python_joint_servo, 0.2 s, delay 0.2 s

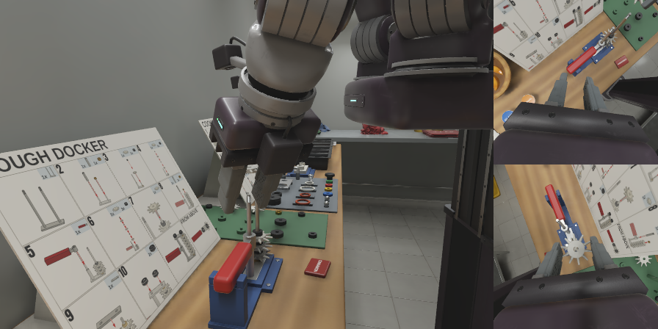R joints -36 19 46 103 128 22 17, 344 99 201, 17 49 -85, 95 -31 1, 54. L joints 54 9 60 90 47 44 28, 312 347 214, 30 -45 -84, -83 -55 0, 33. Torso joints 880. Base. Camera 246 719 326, 16 -97 -19, -99 -16 -2
right.servo_j([-0.622, 0.326, 0.810, 1.791, 2.239, 0.393, 0.305])
right.gripper.move(0.054)
left.servo_j([0.948, 0.161, 1.042, 1.578, 0.821, 0.760, 0.489])
left.gripper.move(0.033)
torso.move(0.880)
base.move(0.000, 0.000, 0.000)

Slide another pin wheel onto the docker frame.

right.servo_j([-0.699, 0.361, 0.877, 1.728, 2.398, 0.417, 0.216])
right.gripper.move(0.042)
left.servo_j([0.948, 0.163, 1.045, 1.576, 0.824, 0.758, 0.485])
torso.move(0.881)
